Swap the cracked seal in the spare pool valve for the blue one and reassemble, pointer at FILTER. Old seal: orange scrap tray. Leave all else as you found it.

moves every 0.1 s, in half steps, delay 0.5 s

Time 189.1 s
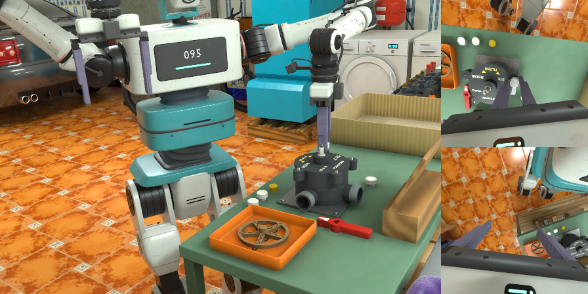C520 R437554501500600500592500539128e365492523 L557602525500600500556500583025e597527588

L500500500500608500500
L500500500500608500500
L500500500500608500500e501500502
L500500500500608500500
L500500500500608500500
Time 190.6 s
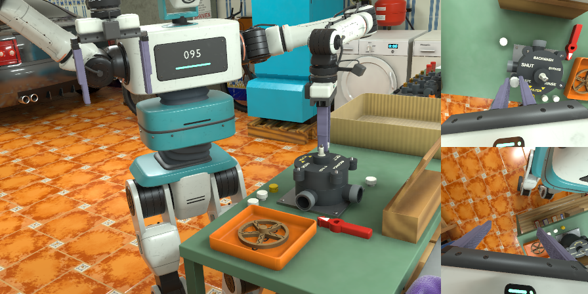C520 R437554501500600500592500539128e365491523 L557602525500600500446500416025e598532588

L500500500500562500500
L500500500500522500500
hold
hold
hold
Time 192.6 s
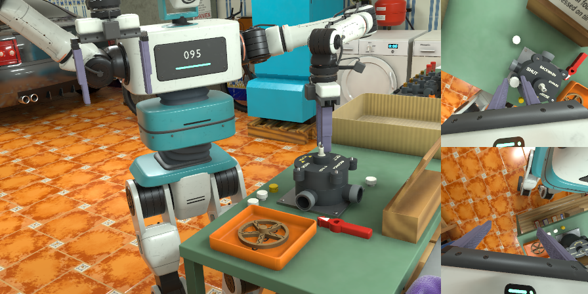C520 R436554501500600500592500539128e365492523 L557602525500600500513500401035e597531588

L500500500498392500500
L500500500500390502500e499492504
L500500500500390502500
L500500498500392500500
L500500500500392500500
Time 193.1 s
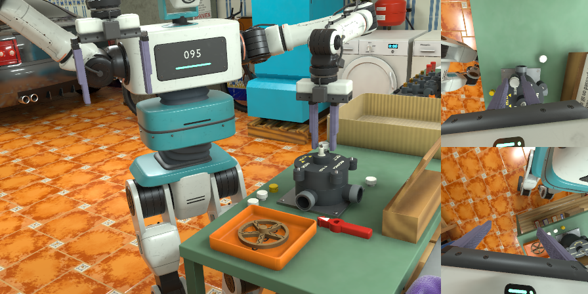C520 R436554501500600500592500539128e365491523 L557602525500600500595500470035e597529588

L500500500500392500500e498490500
L500500500500392500500
L500500500500392502500
L500500500500398502465e498494501
L500500500500434500500
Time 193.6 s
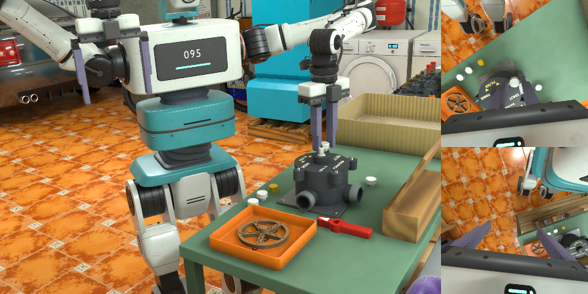C520 R436554501500600500592500539128e365491523 L557602524500600500574500567035e597528588

L500498500500474500500
L500500500500496500500
L500500500500512500500
L500500500500550500500
L500500500500588500500
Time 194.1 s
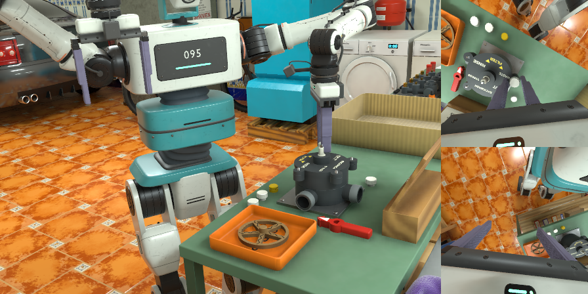C520 R437554501500600500592500539128e365492523 L557602525500600500493500600026e596526588

L500500500500606500500e500500500
L500500500500608500500
L500500500500608500500
L500500500500610500500
L500500500500610500500e500504498
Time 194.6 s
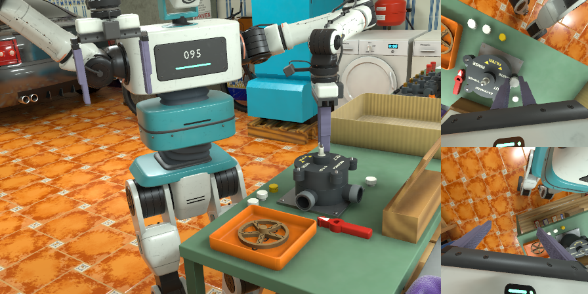C520 R436554501500600500592500539128e365492523 L557602525500600500527500596025e597527588

L500500500500608500500
L500500500500608500500
L500500500500608500500e500506498
L500500500500608500500
L500500500500608500500e500500500
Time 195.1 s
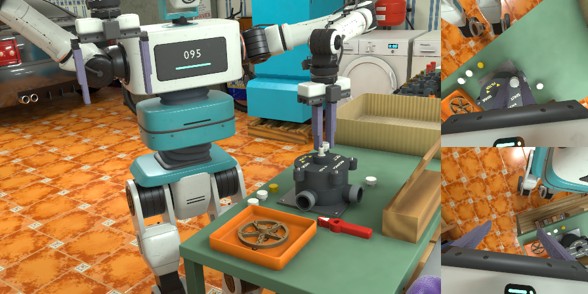C520 R437554501500600500592500539128e365491523 L557602524500600500594500535025e597528588

L502500500500608500500
L502500500500610500500
L502500500500610500500
L502500500498608500500e500500502
L502500500498608500500
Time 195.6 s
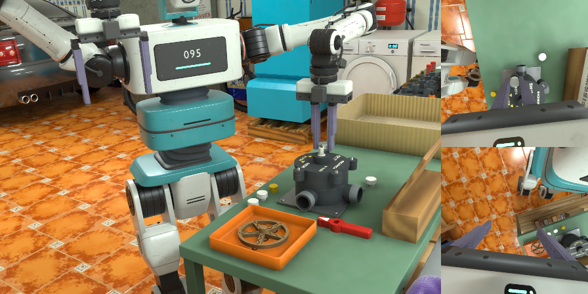C520 R436554501500600500592500539128e365491523 L557602525500600500571500430025e597529588

L502500499498608500500
L500500498498608500500
L500500498498608500500e501502502
L500500498500608500500
L500500498500608500500
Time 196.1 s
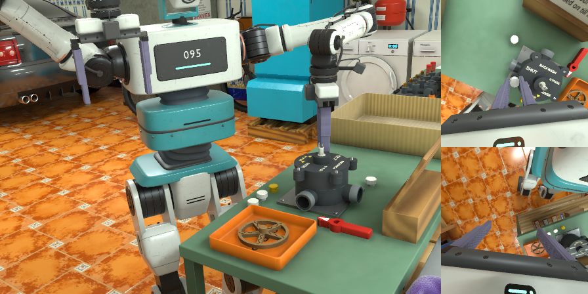C520 R436554501500600500592500539128e365491523 L557602525500600500475500403025e597531588

L500500498500608500500e501502502
L500500498500602502510
L500500498500564502500
hold
hold
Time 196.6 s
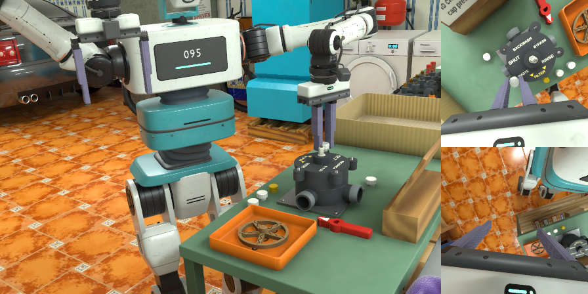C520 R437554501500600500592500539128e365491523 L557603525500600500404500472025e598533587

hold
L500500500500500500500
hold
hold
hold
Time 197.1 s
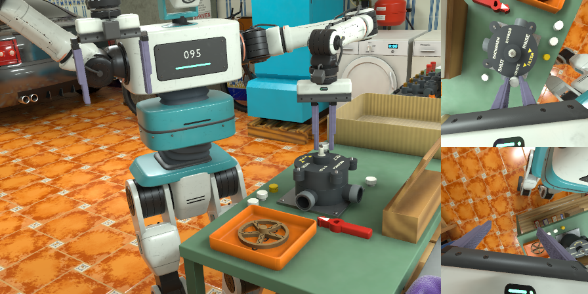C520 R436554501500600500592500539128e365491523 L557603525500600500402500521029e598533588

L500500500500454500500
L500500500500406500500e500492502
L500500500500392500500
L500500500500392500500
L500500500500392500500
L500500500500392500500e500492502
